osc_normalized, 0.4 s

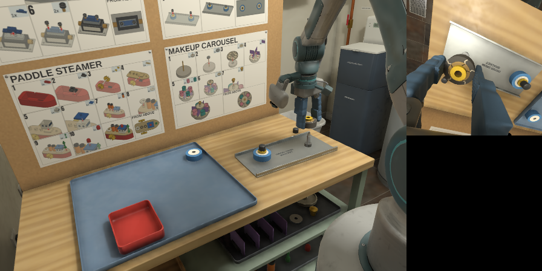R 502 -358 96, 1 -1 -100, 13 99 -1, 57. Camera -20 404 528, 73 -51 -46, -60 -80 -8

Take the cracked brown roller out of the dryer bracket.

[0.433, 0.071, -0.206, 0.000, 0.000, 0.000, -0.02]
